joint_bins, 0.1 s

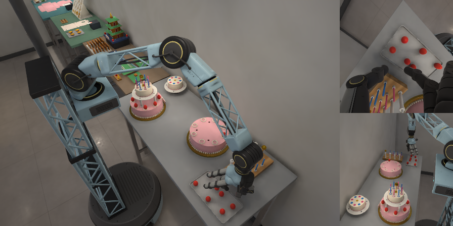R joints 43 69 -31 74 -142 -51 -33, 451 -691 106, -3 4 -100, -65 76 6, 40, tips 0 -33 176, 30 124 158, 0 31 178, -30 122 159. Torso joints 766. Camera 21 -992 1075, 32 65 -69, 86 -50 -8

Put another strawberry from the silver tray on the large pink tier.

131 132 128 123 128 127 127 67 128 128 128 128 128 128 128 128 128 128 128 128 128
